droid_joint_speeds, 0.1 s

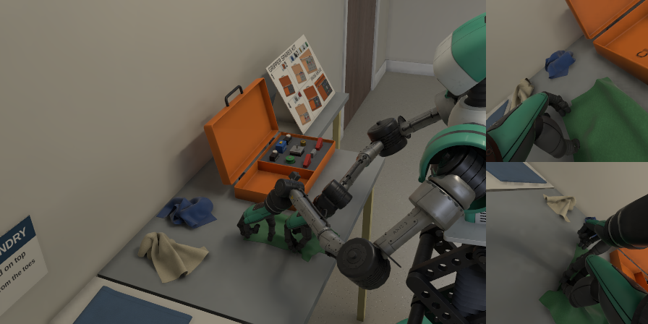R joints 63 -3 -86 82 20 -85 84, 446 169 815, 0 1 -100, 100 4 0, 0, tips 16 47 120, 23 56 125, 1 52 123, -10 43 56, -22 42 51. L joints 46 37 -52 95 25 -70 50, 574 157 816, 0 -1 -100, -100 -4 0, 52, tips 15 -13 125, 23 -80 125, 6 -81 126, -10 -40 66, -21 -39 60. Torso joints 260. Base. Camera 12 1314 1838, 39 -76 -51, -90 -42 -6

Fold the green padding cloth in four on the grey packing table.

[0.00, 0.00, 0.00, -0.01, 0.00, 0.01, -0.01, 1.00, 0.000, 0.000, 0.000, 0.000, 0.000, 0.000, 0.000, 0.000, 0.000, 0.000, 0.000, 0.000, 0.000, 0.000, 0.000, 0.00, -0.02, -0.01, -0.03, -0.01, 0.02, -0.01, 0.45, 0.002, 0.001, -0.010, 0.000, 0.000, 0.000, 0.000, 0.000, 0.000, 0.000, 0.000, 0.000, 0.000, 0.000, 0.000, 0.000, 0.000, 0.000, 0.00]
